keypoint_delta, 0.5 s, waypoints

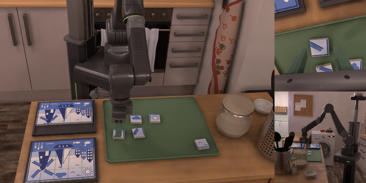R -24 783 814, 0 100 0, -2 0 100, 54. Base. Camera 825, 3 60 80, 100 -6 0

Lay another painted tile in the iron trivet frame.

R500518500499500517501500483 B500500500
